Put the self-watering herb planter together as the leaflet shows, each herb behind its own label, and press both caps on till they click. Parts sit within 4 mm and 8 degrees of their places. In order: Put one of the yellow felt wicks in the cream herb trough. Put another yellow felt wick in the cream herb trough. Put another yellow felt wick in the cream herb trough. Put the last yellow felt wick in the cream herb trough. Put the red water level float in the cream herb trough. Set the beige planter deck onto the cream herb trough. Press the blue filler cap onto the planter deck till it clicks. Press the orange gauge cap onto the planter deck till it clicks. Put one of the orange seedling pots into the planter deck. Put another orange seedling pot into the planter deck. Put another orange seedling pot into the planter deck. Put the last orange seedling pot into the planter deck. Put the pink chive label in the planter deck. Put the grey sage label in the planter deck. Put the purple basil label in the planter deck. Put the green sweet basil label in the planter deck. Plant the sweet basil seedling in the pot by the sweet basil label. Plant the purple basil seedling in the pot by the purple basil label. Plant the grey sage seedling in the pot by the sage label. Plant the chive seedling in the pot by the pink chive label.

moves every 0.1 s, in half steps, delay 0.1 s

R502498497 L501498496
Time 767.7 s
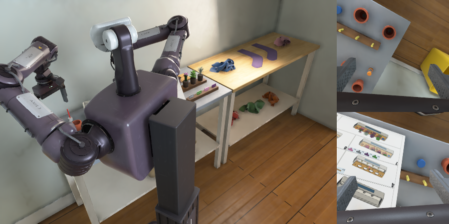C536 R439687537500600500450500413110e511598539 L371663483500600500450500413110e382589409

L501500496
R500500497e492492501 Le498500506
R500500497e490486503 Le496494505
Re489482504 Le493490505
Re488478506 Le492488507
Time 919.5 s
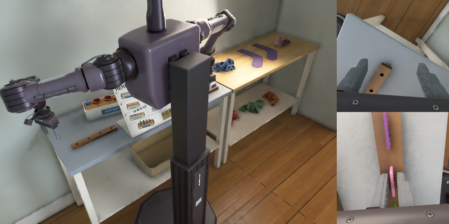C536 R558739635500600500561500421012e571609591 L351710489500600500410500544075e377612426

hold
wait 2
R501498498500500500488
hold
R499498497
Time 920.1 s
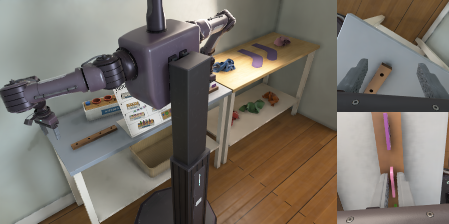C536 R558740635500600500561500421012e571609591 L351710489500600500410500544075e377612426

hold
hold
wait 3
R501478498
R496456498
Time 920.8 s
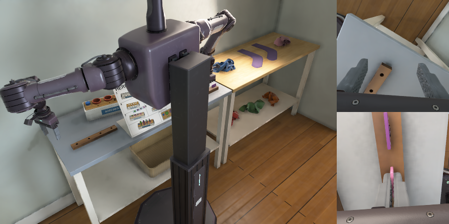C536 R558740635500600500561500421003e571609591 L351710489500600500410500544075e377612426

R478438494
R454428493
R422428491500504500500
R397436488
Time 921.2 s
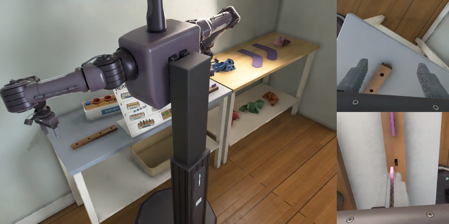C536 R553727634500600501561501421003e576603587 L351710489500600500410500544075e377612426

R387442490498506499500
R385442493498506499500
R388442506500506500500
R388446519500506500500
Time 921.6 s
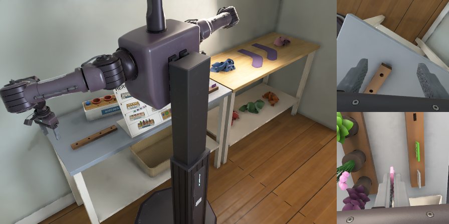C536 R529714633500600500557500418003e574604589 L351710489500600500410500544075e377612426

R386466529499506502500
R383486534500506500500e408534556
R378498523500508500500
R377500502500508500500
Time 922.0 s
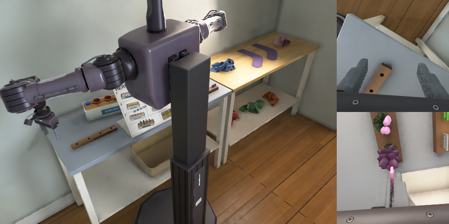C536 R504706639500600500553500415003e560611598 L351710489500600500410500544075e377612426

R386506465500506500500
R396504436502506501500
R399504420502506501500
R400504418500506500500e423518512
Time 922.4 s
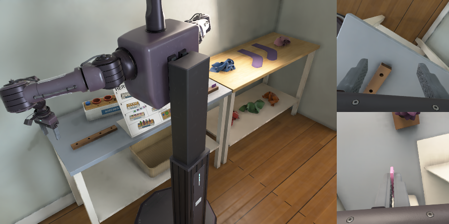C536 R478707634500600500549500413003e543616605 L351710489500600500410500544075e377612426

R399506420500506500500e414502512
R398506421500506500500e404490509
R401506421500508500500e399492502
R406506423499508502500e401496494
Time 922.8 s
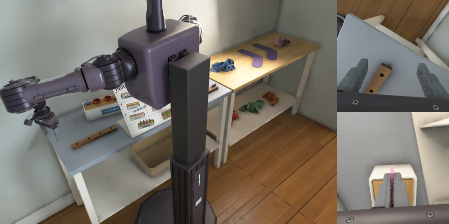C536 R455709616500600500544500410003e525617607 L351710489500600500410500544075e377612426

R417510433e410504488
R435518446500502500500
R461528466
R486534487
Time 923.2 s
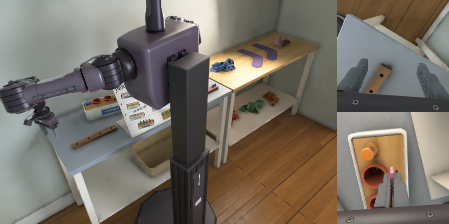C536 R436712602500600500541500409003e506618605 L351710489500600500410500544075e377612426

R501522498
hold
hold
R503500499
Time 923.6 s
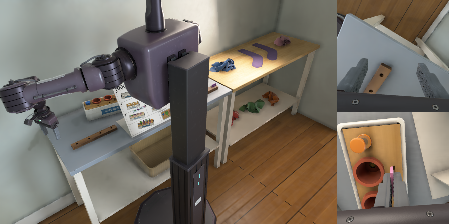C536 R434716600500600500541500409003e503621603 L351710489500600500410500544075e377612426

hold
R503504499
R504508497
R504510497
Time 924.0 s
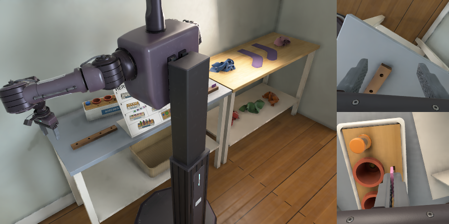C536 R434717600500600500541500409003e503621603 L351710489500600500410500544075e377612426

R501510498500498500500
R501508498
R503506499
R503504499
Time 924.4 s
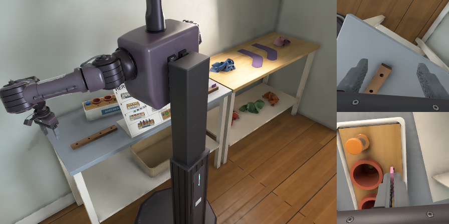C536 R434719599500600500542500409003e502622603 L351710489500600500410500544075e377612426

R504502497
hold
R505500498
R503502499
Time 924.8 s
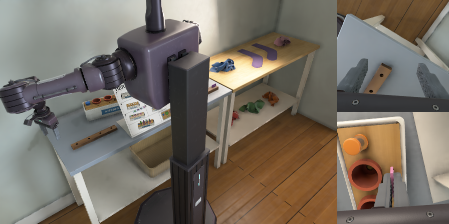C536 R434720599500600500542500409003e502622603 L351710489500600500410500544075e377612426

R503506499
R503510499
R503510499
R503510499
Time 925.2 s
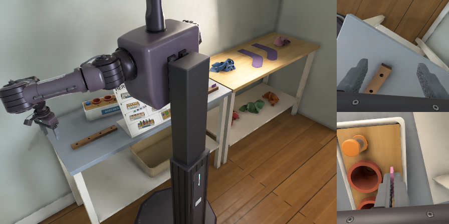C536 R434722599500600500541500409003e502623602 L351710489500600500410500544075e377612426

R503510499
R503510499
R503510499
R503506499
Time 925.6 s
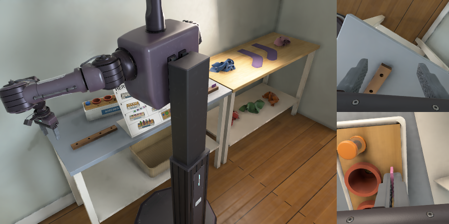C536 R434724599500600500541500409003e502624602 L351710489500600500410500544075e377612426

R503502499
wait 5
R504500500
hold
hold
R504498502500500500510
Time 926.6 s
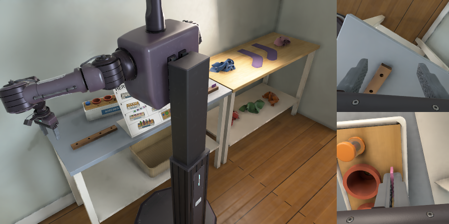C536 R435725599500600500542500409003e502625602 L351710489500600500410500544075e377612426

hold
R503498499
R503498499
hold
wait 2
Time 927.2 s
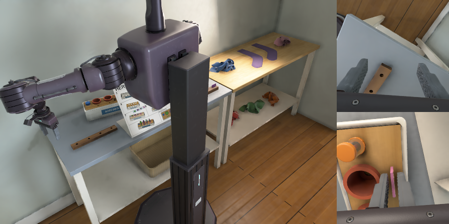C536 R435725599500600500541500409013e502625602 L351710489500600500410500544075e377612426

hold
R503478499
R504456500
R512436508
R525428517
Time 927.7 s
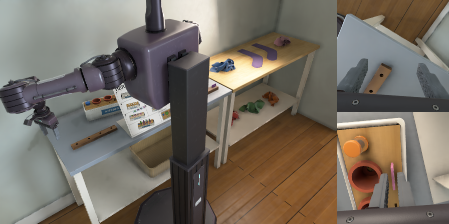C536 R435719600500600500541500409013e503623603 L351710489500600500410500544075e377612426

R556450541500498500500
R587482564500494500500e576476517
R603500577500494500500e585480513
R604504579500494500500e580488505
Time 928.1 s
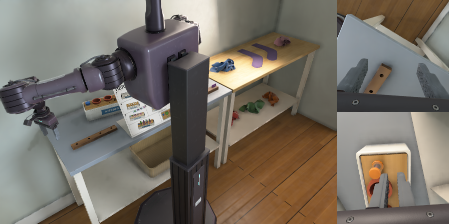C536 R448710610500600501544501410013e515617607 L351710489500600500410500544075e377612426

R602504579498492499500e576490499
R599502575500492500500e569488496
R599500575500494500500e563486493
R602500574500494500500e555488491
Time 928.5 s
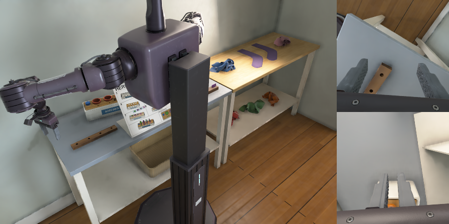C536 R471711627500600500549500413013e534614607 L351710489500600500410500544075e377612426

R605502567500492500500
R611502554500492500500
R616502521500494500500
R620502487502494501500
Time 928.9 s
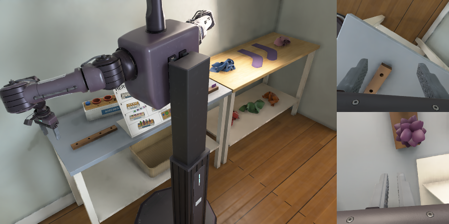C536 R494712641500600500553500416013e548611604 L351710489500600500410500544075e377612426

R619506462502494501500
R611514450500492500500
R592534434500492500500
R573552424500494500500
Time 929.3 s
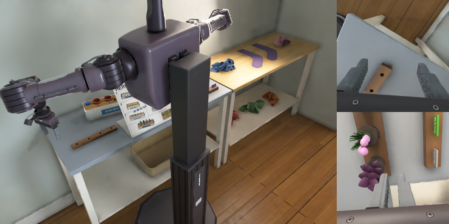C536 R519715632500600500558500419013e568608594 L351710489500600500410500544075e377612426

R551554423500496500500
R532546429500496500500
R520536445
R513528464
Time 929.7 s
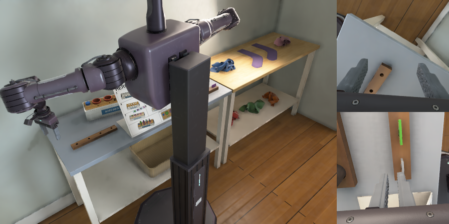C536 R529726617500600500561500421013e575605587 L351710489500600500410500544075e377612426

R507514481
R503504495
hold
hold
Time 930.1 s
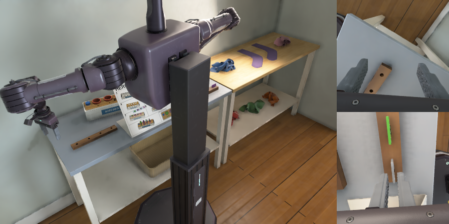C536 R531729614500600500561500421013e575605587 L351710489500600500410500544075e377612426

hold
hold
R499498497
hold
R498498499
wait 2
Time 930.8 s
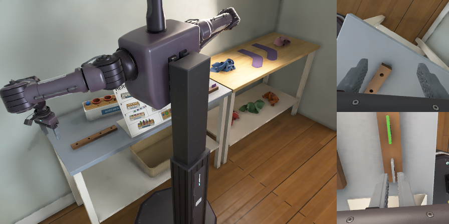C536 R530729614500600500561500421013e575605587 L351710489500600500410500544075e377612426

hold
R502516496
R502534496
R502540496
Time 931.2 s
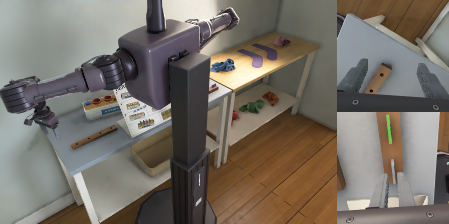C536 R530732613500600500561500421013e575606588 L351710489500600500410500544075e377612426

R501536498
R501526498
R502516496
hold
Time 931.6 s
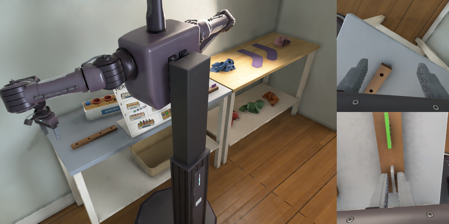C536 R530739613500600500561500421013e570609591 L351710489500600500410500544075e377612426

hold
R500498500
hold
R500498500500500500487
R501498498
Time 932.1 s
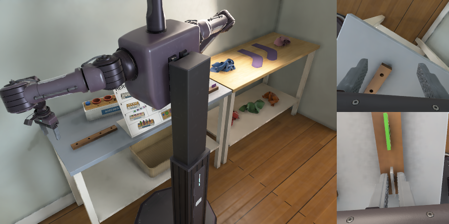C536 R530740613500600500561500421013e570610592 L351710489500600500410500544075e377612426

hold
hold
R501500498
hold
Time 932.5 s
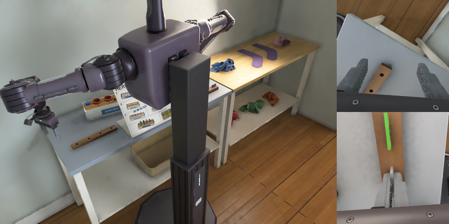C536 R530739613500600500561500421003e570609592 L351710489500600500410500544075e377612426

hold
hold
R501478498
R499456502
R494434517
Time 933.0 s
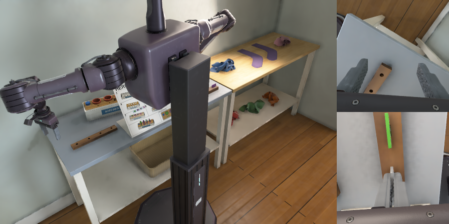C536 R530736614500600500561500421003e571609591 L351710489500600500410500544075e377612426

R484420537
R473418560500502500500
R459420580500504500500
R439420579500506500500
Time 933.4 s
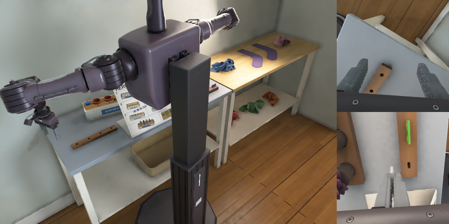C536 R527722622500600500560500420003e575605588 L351710489500600500410500544075e377612426

R421426566500506500500
R403450553501506498500e425512554
R388472543501506498500e405510558
R377486525500506500500
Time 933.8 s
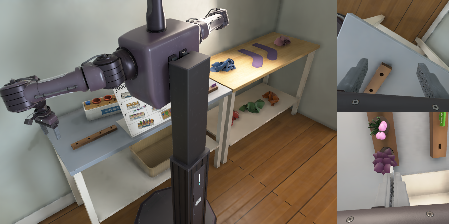C536 R507707638500600500556500417003e564608596 L351710489500600500410500544075e377612426

R377496498500506500500
R383498465500506500500
R390498438502506501500
R395496424502506501500
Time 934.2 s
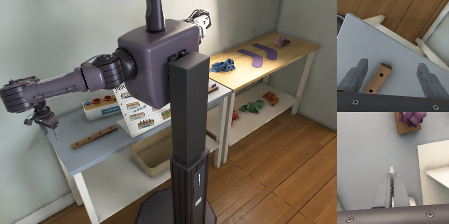C536 R480706636500600500552500415003e544611605 L351710489500600500410500544075e377612426

R397496423500506500500e418506513
R395498424500506500500
R394498426500506500500
R395502422499506502500e397506497
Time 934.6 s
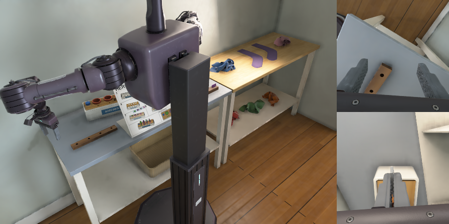C536 R456705619500600500548500412003e528612608 L351710489500600500410500544075e377612426

R397504423499506502500e396496489
R399514424500506500500
R404526429500506500500
R413532436
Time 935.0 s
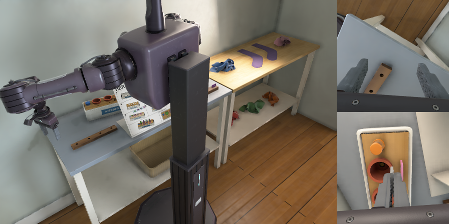C536 R433708603501600500544500410003e505614605 L351710489500600500410500544075e377612426

R430532448501504503500
R453530464
R473526478
R491514491500500500500
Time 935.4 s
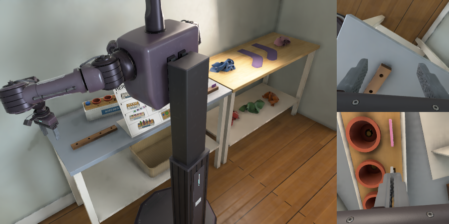C536 R419715593500600500542500409003e489619598 L350710489500600500410500544075e377612426

hold
hold
R503498499
hold
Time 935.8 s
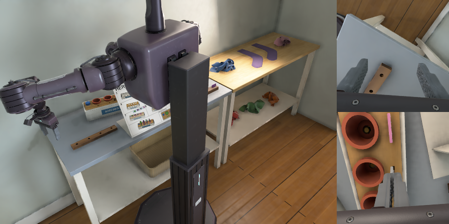C536 R418717592500600500542500409003e487621597 L351710489500600500410500544075e377612426

R503502499
R503506499500502500500
R503510499
R503510499500502500500
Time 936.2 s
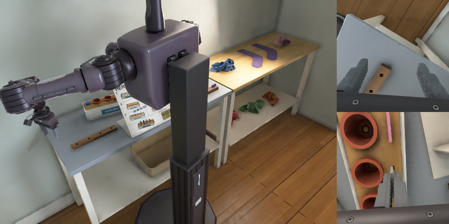C536 R417718592500600500541500409003e486621596 L351710489500600500410500544075e377612426

R504508500
R504508502
R503506499
R504502497
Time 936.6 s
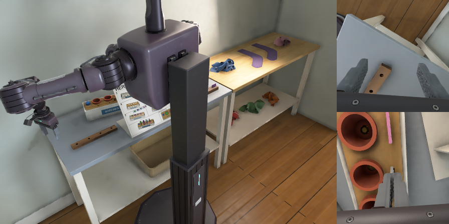C536 R418720592500600500540500409003e486622596 L351710489500600500410500544075e377612426

hold
R505500498
R505502498
R503506499
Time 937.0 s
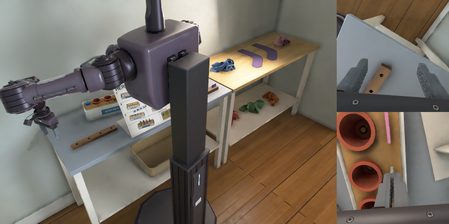C536 R418720592500600500540500409003e486623596 L351710489500600500410500544075e377612426

R502508501
R502508501
R503510499
R503510499
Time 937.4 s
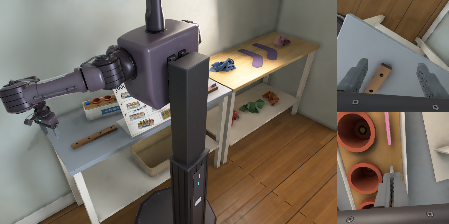C536 R418722592500600500540500409003e485623595 L351710489500600500410500544075e377612426

R503510499
R503508499
R504508500
hold
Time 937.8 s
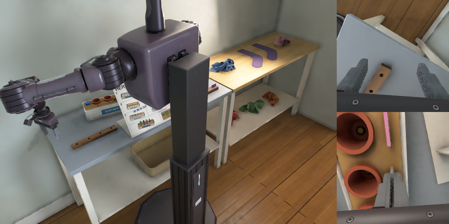C536 R418725592500600500540500409003e485625594 L351710489500600500410500544075e377612426

hold
hold
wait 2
R506500501
hold
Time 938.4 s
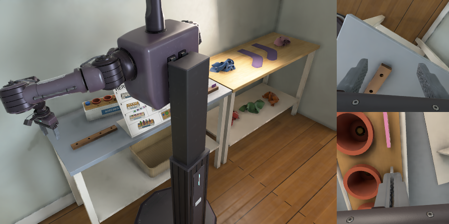C536 R418725592500600500540500409003e485625594 L351710489500600500410500544075e377612426

hold
R504498500500500500510
hold
hold
R504498500
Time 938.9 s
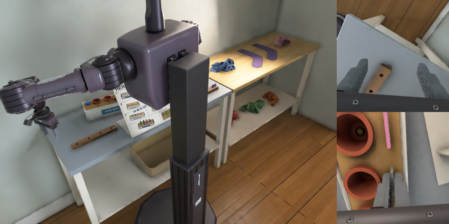C536 R418725592500600500540500409012e486625595 L351710489500600500410500544075e377612426

hold
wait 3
R504478500
R510458503e502476510
R527448518
